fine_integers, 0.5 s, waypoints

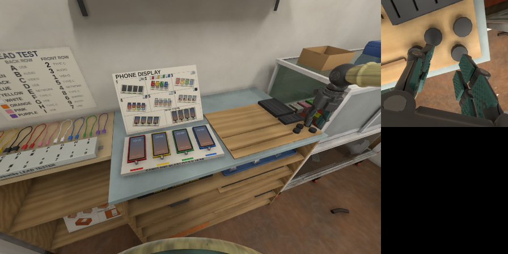R 727 -600 926, 0 0 -100, -27 -96 0, 43. Base. Camera 135 -1 1391, 76 1 -65, 1 -100 0
72718,-59993,92608,31092,-4218,-48,4269,0,0,0

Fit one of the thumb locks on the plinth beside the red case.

73080,-62564,90666,31093,-4662,-58,4269,-15,4,0
